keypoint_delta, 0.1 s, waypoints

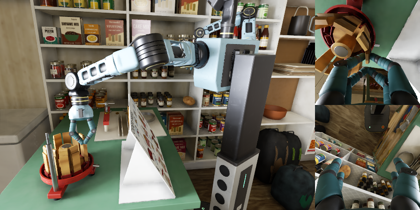R 270 149 1308, 0 100 0, -81 0 -59, 112, tips 19 -66 131, 19 66 131, -19 66 131, -19 -66 131. L -267 353 630, 8 97 -23, 94 0 34, 3, tips 19 10 130, 19 -10 131, -19 -5 129, -19 6 129. Base. Camera 507, 1 31 95, 100 -3 0

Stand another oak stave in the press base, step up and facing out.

R500500500500500500500500500 L500500500495500498503500502t500499500i500499500m500499500r500499500 B500500500
